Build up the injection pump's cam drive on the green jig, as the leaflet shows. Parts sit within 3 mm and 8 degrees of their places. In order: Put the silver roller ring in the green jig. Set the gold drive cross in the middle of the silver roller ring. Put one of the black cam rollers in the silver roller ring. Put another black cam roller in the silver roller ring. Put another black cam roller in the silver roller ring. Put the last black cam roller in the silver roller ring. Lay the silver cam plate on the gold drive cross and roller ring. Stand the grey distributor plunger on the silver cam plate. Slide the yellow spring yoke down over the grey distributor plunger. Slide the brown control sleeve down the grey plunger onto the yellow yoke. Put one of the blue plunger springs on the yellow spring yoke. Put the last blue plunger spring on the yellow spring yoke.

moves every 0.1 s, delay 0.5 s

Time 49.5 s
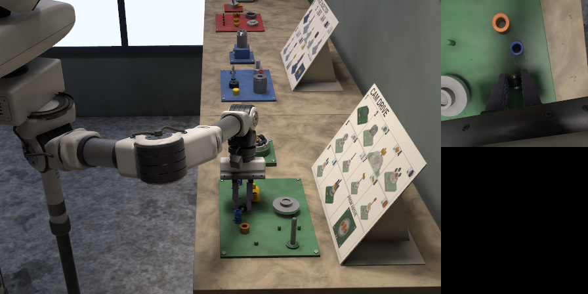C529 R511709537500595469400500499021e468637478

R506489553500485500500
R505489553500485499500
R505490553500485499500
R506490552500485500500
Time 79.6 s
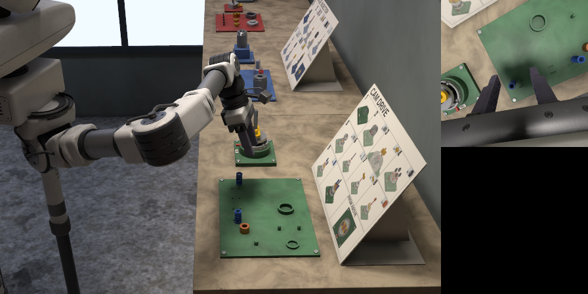C529 R518682560531595492475500403047e468628483

R494521452500507500500
R494520456500507500500
R496520471
R499517486499502501500
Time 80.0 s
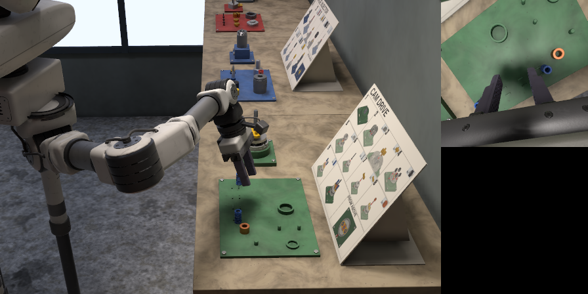C529 R515691539530595489465500406041e457633467

R500511496
hold
hold
hold
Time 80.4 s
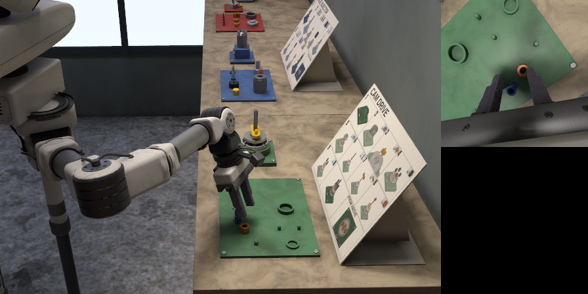C529 R512700519529595486455501410038e443639455

R499507500
R499515500
R499518500
R499515500
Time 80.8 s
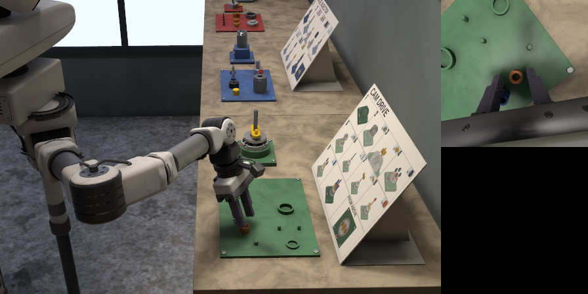C529 R512704517528595485455499411038e442641454

R500508500
R500503500
hold
R500500500501500499479
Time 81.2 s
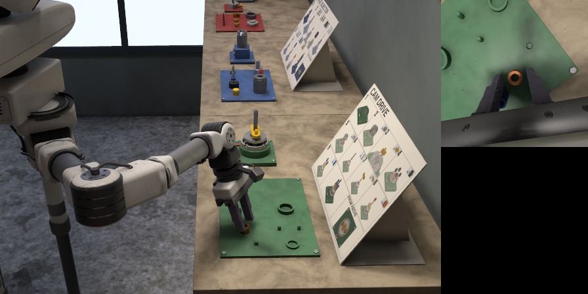C529 R512708517528595485455499411038e442642454

hold
R500500500500500500500
hold
hold
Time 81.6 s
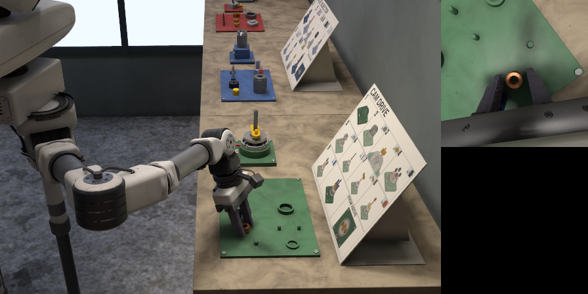C529 R512711517528595485455499411038e442644453

hold
R500498500500500500493
R500489500500500500504
R500478502500499500500
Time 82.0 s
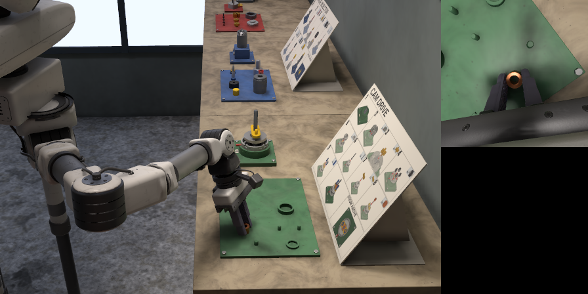C529 R512711517528595486455500411023e442644453

R502471512500494500500
R503470524500489500500
R505474535500484500500
R506478539500482500500
R506480541500481500500
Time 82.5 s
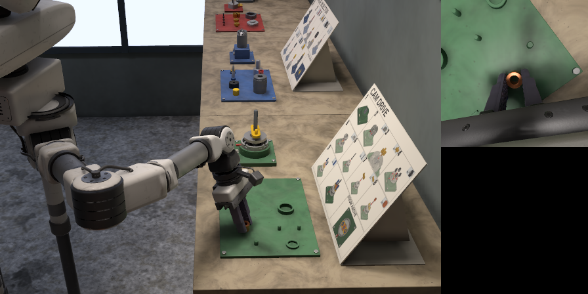C529 R512708517528595486455500411023e442643453

R505481541500481500500
R505480541500481500500
R506480541500481500500
R505480541501481500500
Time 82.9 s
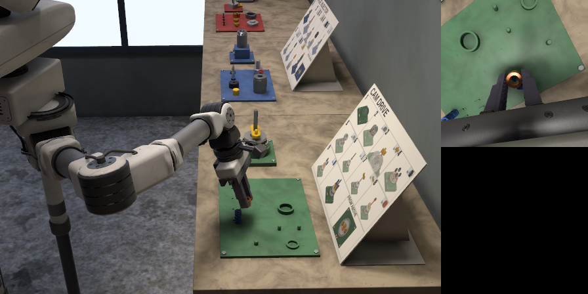C529 R513696528530595491472500404023e445638457

R505481541501481500500
R505480541500481499500
R505480541500481499500e521499525
R505481541500482500500
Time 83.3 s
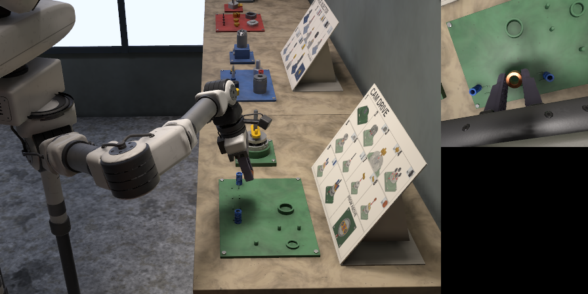C529 R516688546531595499499499400023e455635465

R504484541501482500500
R505486542501481500500
R505488543500481500500
R505492543500481499500
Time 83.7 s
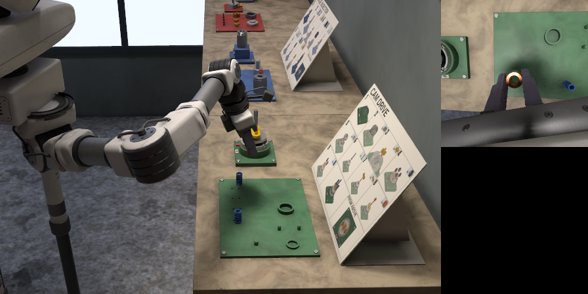C529 R518679563531595508527499404023e464632474

R504495544500481499500
R504498544501481500500
R505499545501481500500
R505500543500482500500
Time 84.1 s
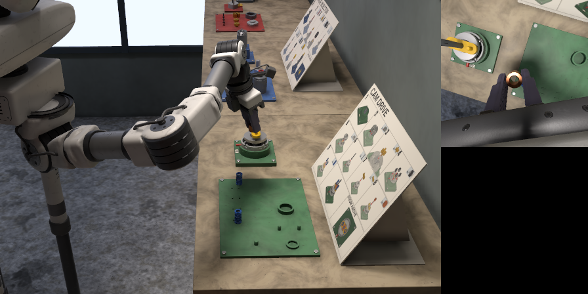C529 R520673581526595516552500415023e472632486

R504501539500484499500
R503505528501489499500
R502508516501493500500
R501506506
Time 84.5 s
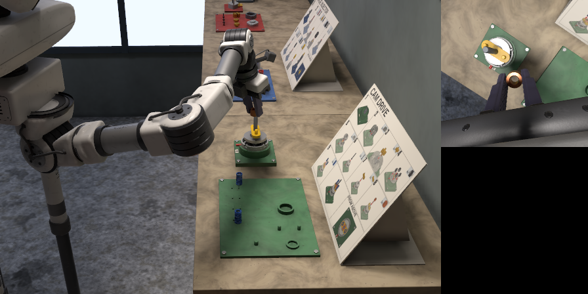C529 R522671600521595523574500433023e480633501

hold
hold
hold
R500500500
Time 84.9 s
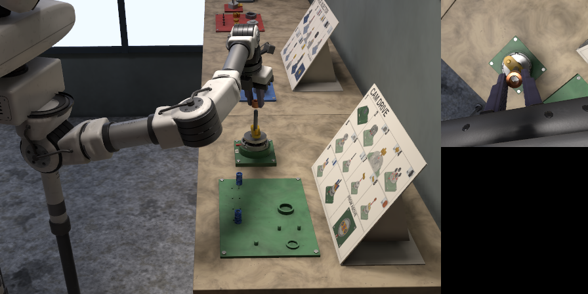C529 R524672614516595527586500449023e484635514

hold
R500502500
R500504500
R500506500
R500506500
R499506500
R499506500
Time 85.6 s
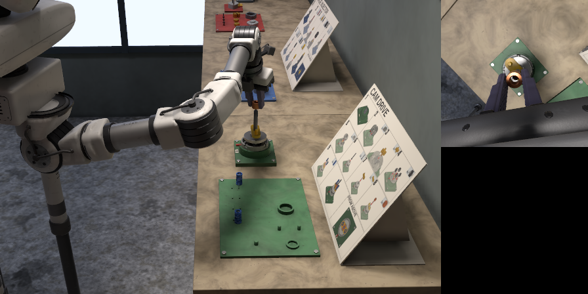C529 R524673615516595528587500450023e485637516

hold
hold
hold
R500508500
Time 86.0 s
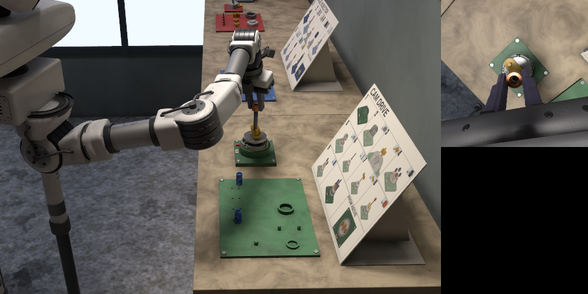C529 R524676615516595528587500450023e485638515

R501516500
R501522500
R500524499
R500521499
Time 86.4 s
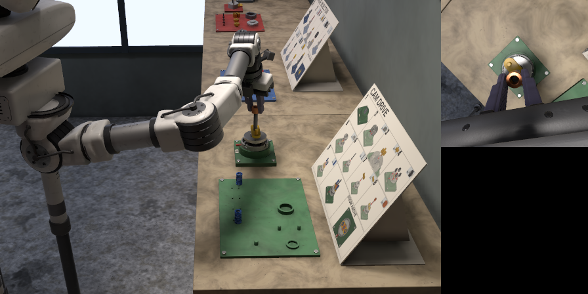C529 R524677615516595528587500450023e485638515

R500516500
R500512500
R500508500500500500510
R501504499500500500506
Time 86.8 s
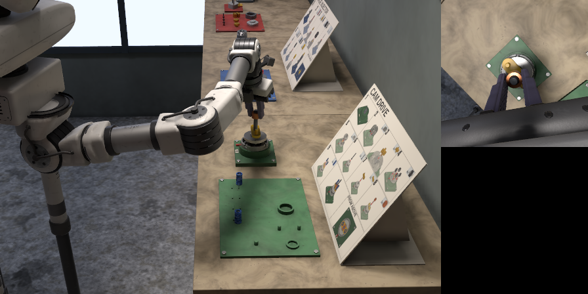C529 R524683615516595528587500450023e486641514

hold
R500500500
R500498500
R500489500e500498502
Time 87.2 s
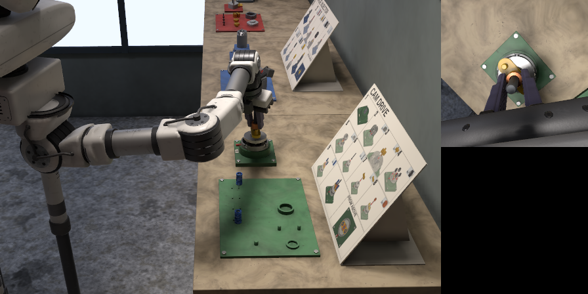C529 R524690615516595528587500450023e486644514

R500477500
R500464500
R499456498
R495462485500503500500
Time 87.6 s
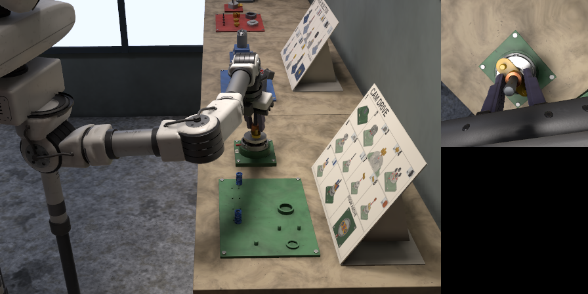C529 R524691615516595528587500450029e486645513

R490477470500507500500
R488500459500509500500
R487519457500510500503
R487529457500510500500
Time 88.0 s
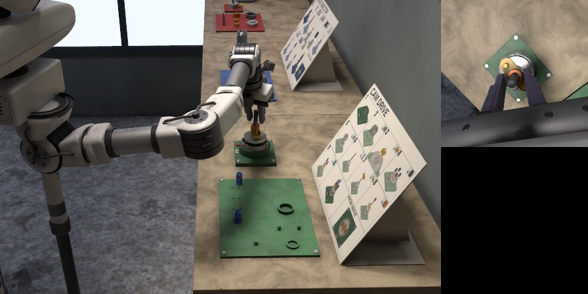C529 R524683615516595528587500450029e486642514

R486531458499510500500
R486531458499510501500e484515462
R487531458500510501500
R488531460500510500500
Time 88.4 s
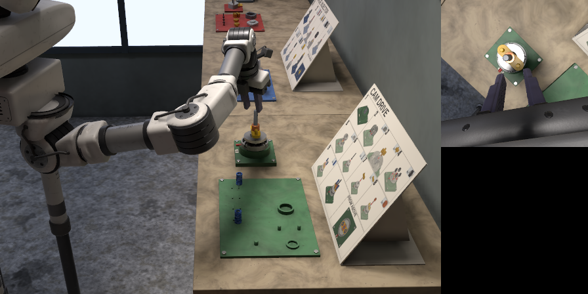C529 R521673604518595526582500443029e482636505

R489529465500509500500
R492525477500506500500
R496520489
R499511497
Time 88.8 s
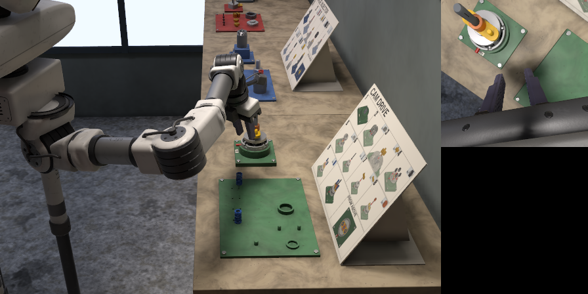C529 R515685586522595523573499432032e475641487

hold
R500500500
hold
R500501500
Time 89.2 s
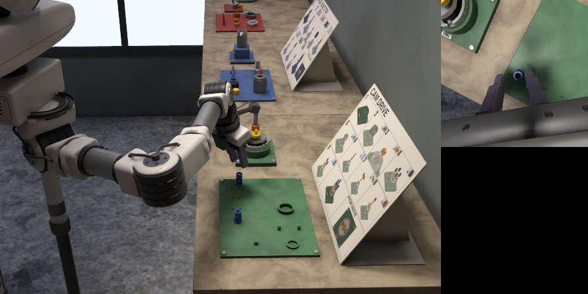C529 R510697572525595521564500423032e467647474

R501507501
R501514501
R501516500
R500513500
R500507500
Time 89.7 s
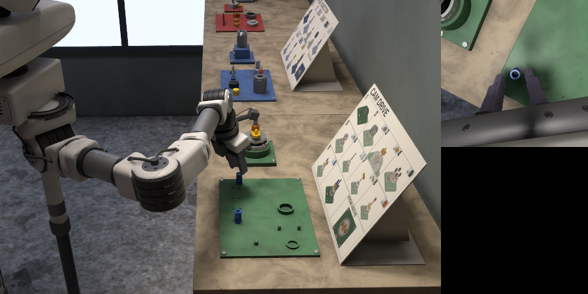C529 R510700571525595520564500423032e467648473

hold
R500500500
R500500500500500500479
hold
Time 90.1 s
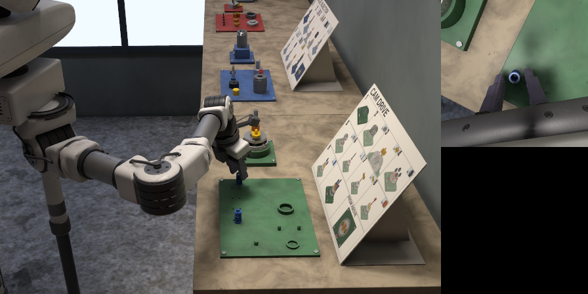C529 R510706571525595520564500423032e467650473

hold
hold
hold
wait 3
R500494500500500500494
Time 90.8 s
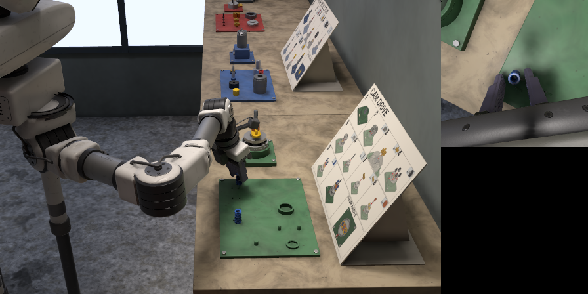C529 R510707571525595520564500423028e467651473

R500484500
R503474507
R507467519500498501500
R511466531500495501500
R514469539500494500500
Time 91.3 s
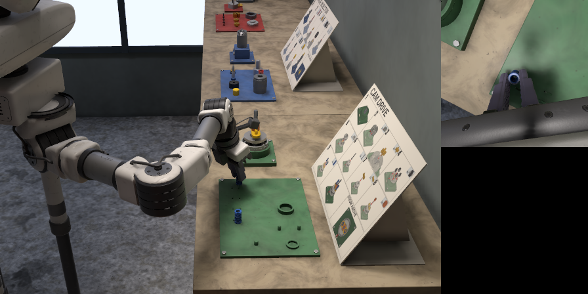C529 R510707571525595520564500423017e467651473

R516471544500494499500
R516472545500494499500
R516475544500494500500
R516482544500494500500
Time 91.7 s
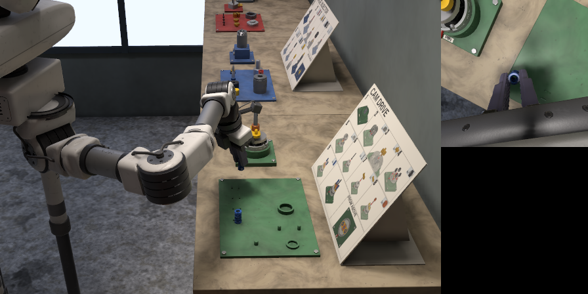C529 R512695576524595521565500424017e469646477

R514492537500495499500
R509504524
R504508511
R501506503501500500500
